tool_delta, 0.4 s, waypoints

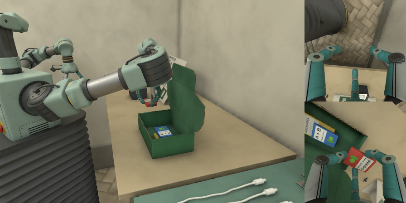R -17 306 843, 0 100 1, -26 -1 97, 50, tips 0 -30 146, 30 18 146, -30 17 147. L -495 300 1135, 0 100 0, -79 0 62, 79, tips 0 47 146, 42 -24 147, -41 -24 147. Base. Camera 441, -1 34 94, 100 3 0

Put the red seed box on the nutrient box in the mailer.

R478368499501500500486t500506498i486495496m514496496 L500499500500500500501t500500500i500500500m500500500 B500500500
